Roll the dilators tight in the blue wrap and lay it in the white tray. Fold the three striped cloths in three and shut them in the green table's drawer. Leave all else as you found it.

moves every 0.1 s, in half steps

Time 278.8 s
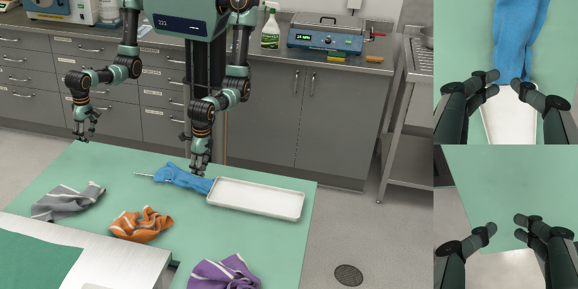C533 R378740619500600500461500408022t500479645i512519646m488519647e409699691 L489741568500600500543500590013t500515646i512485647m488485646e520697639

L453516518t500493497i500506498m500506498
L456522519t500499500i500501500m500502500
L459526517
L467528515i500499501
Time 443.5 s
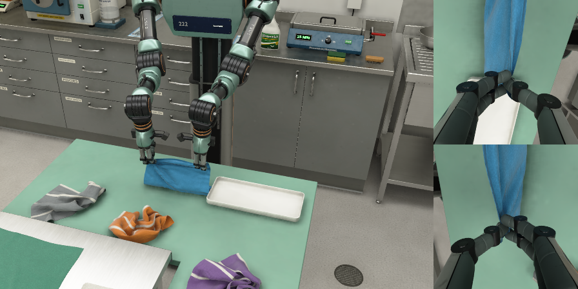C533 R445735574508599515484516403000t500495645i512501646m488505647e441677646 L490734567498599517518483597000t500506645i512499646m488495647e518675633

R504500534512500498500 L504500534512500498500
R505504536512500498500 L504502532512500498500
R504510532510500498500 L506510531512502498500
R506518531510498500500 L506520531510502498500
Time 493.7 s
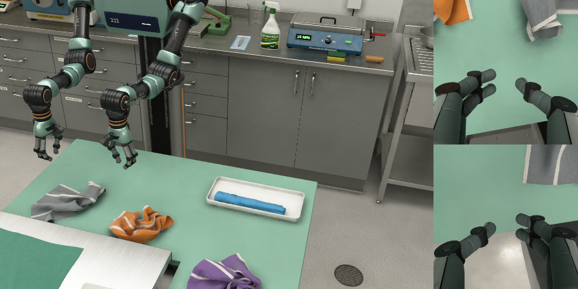C533 R355739585501600500459500409026t500478646i512522647m488521646e369683664 L422732566501600500416500554026t500522645i512479646m488479647e451684639

R534518475497510499500 L473502497498474501500
R529516481497508499500 L478502497500478500500
R521510486499506498500 L484500497500484500500
R513504494500504500500 L492500501501490502500
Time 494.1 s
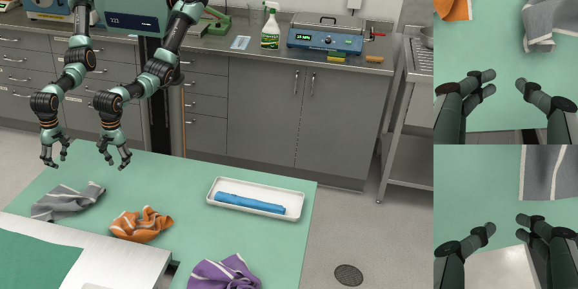C533 R361742581501600499454500411026t500478646i512522647m488521646e370679660 L417733564500600500408500540026t500522645i512479646m488479647e448682638

R504500499
hold
hold
hold
hold
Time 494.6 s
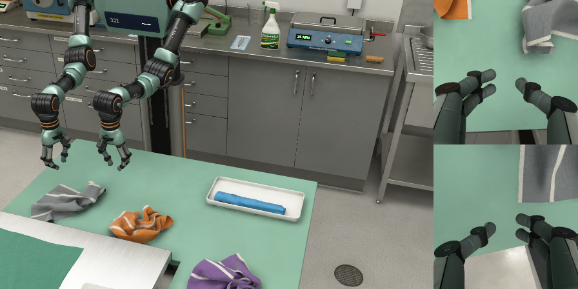C533 R361743580501600499453500412026t500478646i512522647m488521646e370678660 L417733564500600500407499537026t500522645i512479646m488479647e448682638

B501501500
R501498502 B507507498
B517517495
L503500497500500500500 B526525493
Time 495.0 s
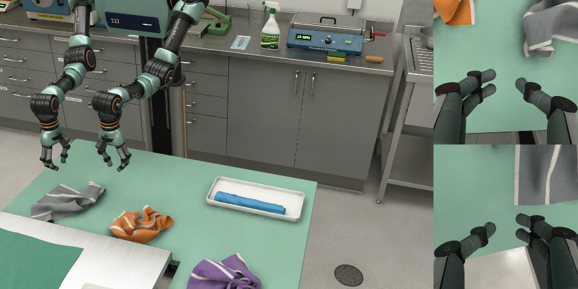C533 R362742578502600499452500412026t500478646i512522647m488521646e372678656 L417732562500600500408500538026t500522645i512479646m488479647e450682633

B528526493
B521520495
hold
hold
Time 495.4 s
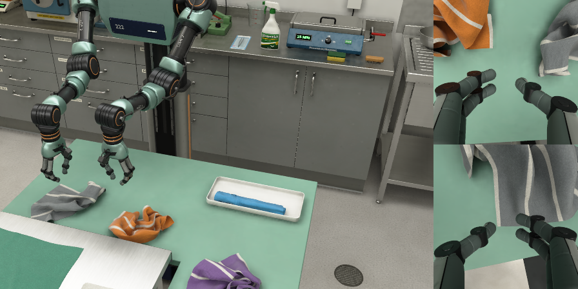C533 R367744564501600500451501413026t500478646i512522647m488521646e376678646 L422734547499600501408499539026t500522645i512479646m488479647e454682622

hold
hold
hold
hold
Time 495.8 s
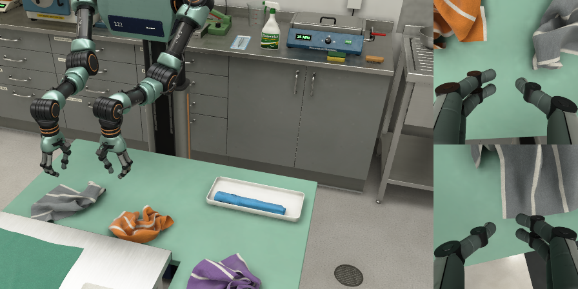C533 R365742569502600499451500413026t500478646i512522647m488521646e376678647 L420732552500600500408500540026t500522645i512479646m488479647e453682623

hold
hold
hold
hold
